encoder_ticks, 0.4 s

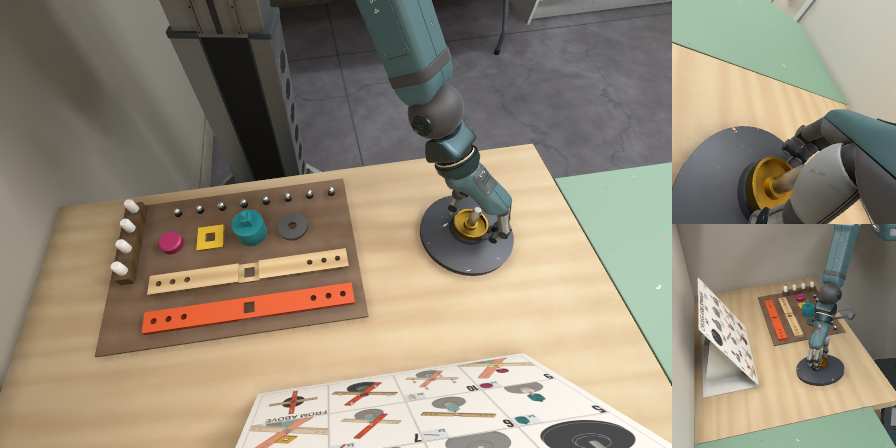R joints -57 80 66 -3 -1, 420 582 45, 1 0 -100, 53 85 0, 53, tips 15 10 124, 22 78 125, 4 78 126. Torso joints 820. Base. Camera 774 392 605, -51 -9 -86, -9 99 -5
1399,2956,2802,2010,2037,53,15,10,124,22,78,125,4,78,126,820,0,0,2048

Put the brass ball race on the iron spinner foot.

1399,2957,2802,2009,2037,57,15,7,124,21,81,125,4,82,125,820,0,0,2048
